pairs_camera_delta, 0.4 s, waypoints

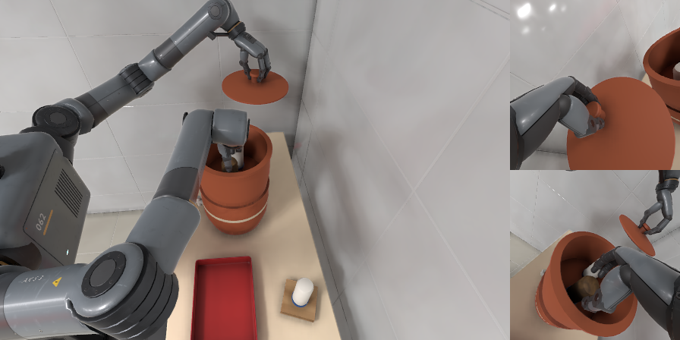R -75 -32 787, -1 68 73, -8 -73 68, 53, tips 17 12 124, 27 81 125, 6 81 125, -13 40 66. L 0 -321 946, 7 70 71, -91 -24 33, 19, tips 17 -29 123, 25 -65 125, 6 -64 124, -14 -58 121. Camera 908, 2 -68 -74

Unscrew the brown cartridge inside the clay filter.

R: position x=-3 y=-1 z=+0 rotation rx=+0.0 ry=+26.0 rz=+28.5 grip=-1 thumb thumb_x=+0 thumb_y=+0 thumb_z=+0 index index_x=+0 index_y=+0 index_z=+0 middle middle_x=+0 middle_y=-1 middle_z=+0 ring ring_x=+0 ring_y=+0 ring_z=+1 | L: position x=-1 y=-2 z=-2 rotation rx=+0.0 ry=+0.0 rz=-0.1 grip=-15 thumb thumb_x=+5 thumb_y=-36 thumb_z=-16 index index_x=-2 index_y=+25 index_z=-9 middle middle_x=+0 middle_y=+17 middle_z=-9 ring ring_x=+0 ring_y=+0 ring_z=+0
